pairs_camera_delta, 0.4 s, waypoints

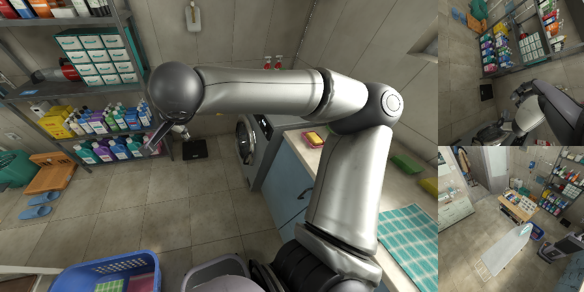R -100 -34 390, 17 50 85, -66 -58 47, 14, tips 14 21 91, 14 58 92, 6 37 62, -8 34 55. Base. Head -18 48. Camera 1374, 0 -67 -74

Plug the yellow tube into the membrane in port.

position x=+0 y=+1 z=-1 rotation rx=+0.1 ry=+0.0 rz=+0.0 grip=+1 thumb thumb_x=+0 thumb_y=+0 thumb_z=+0 middle middle_x=+0 middle_y=+0 middle_z=+0 ring ring_x=+0 ring_y=+0 ring_z=+0 | base forward=+13 left=-2 turn_left=+0.1 | head pan=-0.1 tilt=+0.0
